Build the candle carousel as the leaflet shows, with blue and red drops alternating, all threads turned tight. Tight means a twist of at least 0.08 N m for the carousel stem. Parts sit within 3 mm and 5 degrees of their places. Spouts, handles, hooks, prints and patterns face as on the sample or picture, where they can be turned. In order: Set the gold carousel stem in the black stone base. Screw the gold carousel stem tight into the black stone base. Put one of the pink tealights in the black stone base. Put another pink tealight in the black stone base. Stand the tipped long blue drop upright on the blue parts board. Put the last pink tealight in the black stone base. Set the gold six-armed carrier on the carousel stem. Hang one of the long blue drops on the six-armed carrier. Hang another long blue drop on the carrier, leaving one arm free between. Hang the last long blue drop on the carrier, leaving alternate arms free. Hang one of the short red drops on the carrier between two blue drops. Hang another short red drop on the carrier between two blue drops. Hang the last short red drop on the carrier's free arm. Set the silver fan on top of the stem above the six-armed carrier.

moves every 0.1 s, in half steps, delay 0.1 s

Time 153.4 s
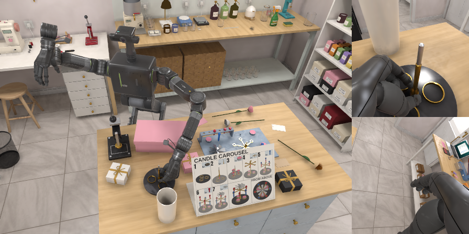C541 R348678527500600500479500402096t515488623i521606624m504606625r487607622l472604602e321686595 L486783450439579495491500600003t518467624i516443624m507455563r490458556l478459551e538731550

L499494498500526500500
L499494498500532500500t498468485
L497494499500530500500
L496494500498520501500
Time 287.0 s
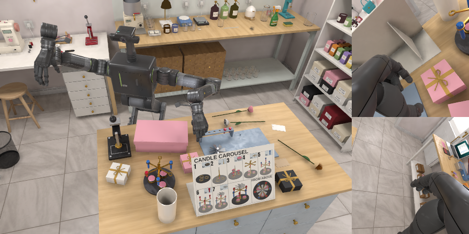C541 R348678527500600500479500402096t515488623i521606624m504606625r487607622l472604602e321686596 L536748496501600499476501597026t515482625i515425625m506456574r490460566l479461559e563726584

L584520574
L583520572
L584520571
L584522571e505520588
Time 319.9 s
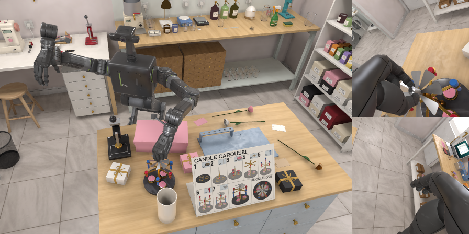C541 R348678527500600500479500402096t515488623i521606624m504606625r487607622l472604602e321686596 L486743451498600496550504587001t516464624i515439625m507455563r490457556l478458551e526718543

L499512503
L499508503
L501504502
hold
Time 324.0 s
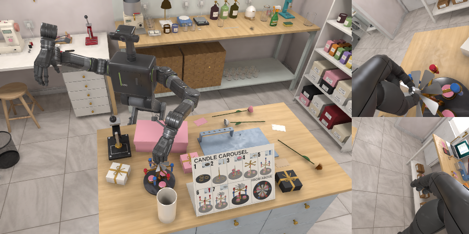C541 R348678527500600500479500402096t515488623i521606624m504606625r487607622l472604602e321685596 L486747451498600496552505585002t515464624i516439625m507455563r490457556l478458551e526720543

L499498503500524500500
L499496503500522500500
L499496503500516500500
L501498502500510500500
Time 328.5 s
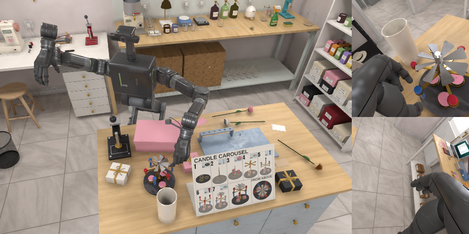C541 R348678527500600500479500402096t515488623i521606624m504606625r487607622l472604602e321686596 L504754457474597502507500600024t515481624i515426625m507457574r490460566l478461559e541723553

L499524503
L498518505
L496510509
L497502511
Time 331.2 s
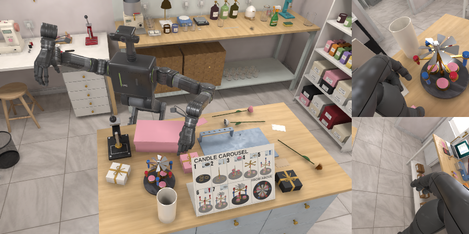C541 R348678527500600500479500402096t515488623i521606624m504606625r487607622l472604602e321686596 L510745472474597502507500600035t515488624i515419625m507456574r490460566l478461559e552723565

L515458564
L510470545
L503482523
hold
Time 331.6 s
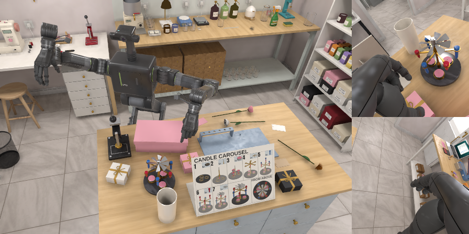C541 R348678527500600500479500402096t515488623i521606624m504606625r487607622l472604602e321686596 L514736485474597502507500600035t515488624i515419625m507456574r490460566l478461559e558722574

hold
hold
hold
hold
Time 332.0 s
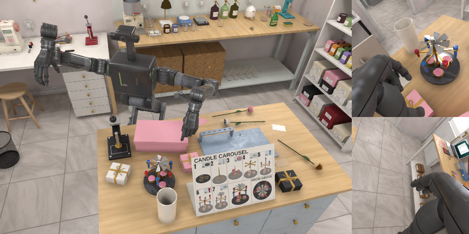C541 R348678527500600500479500402096t515488623i521606624m504606625r487607622l472604602e321686596 L514736486474597502507500600035t515488624i515419625m507456574r490460566l478461559e558722574

hold
hold
hold
hold
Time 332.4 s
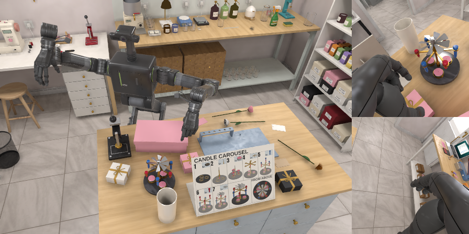C541 R348678527500600500479500402096t515488623i521606624m504606625r487607622l472604602e321686596 L514735486474597502507500600035t515488624i515419625m507456574r490460566l478461559e558722574

hold
hold
hold
hold
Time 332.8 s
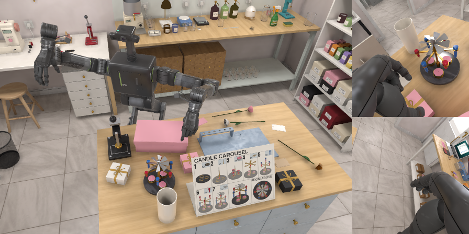C541 R348678527500600500479500402096t515488623i521606624m504606625r487607622l472604602e321686596 L514736486474597502507500600035t515488624i515419625m507456574r490460566l478461559e558722574

done
